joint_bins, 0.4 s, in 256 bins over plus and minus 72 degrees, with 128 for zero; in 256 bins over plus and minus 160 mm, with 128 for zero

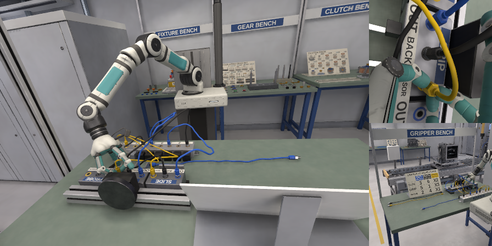R joints 33 51 76 41 55 -14, 693 -251 78, 37 41 -84, 72 -69 -2, 11, tips 0 -15 133, 97 -31 141, 7 11 130, -5 12 132, -103 -34 138. Torso joints 659. Base. Camera 1152 87 473, -90 -14 -41, -10 99 -11

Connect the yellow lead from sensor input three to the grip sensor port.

131 116 134 128 134 127 39 128 120 131 133 126 123 132 133 131 124 133 130 125 127 125 128 128 128 128
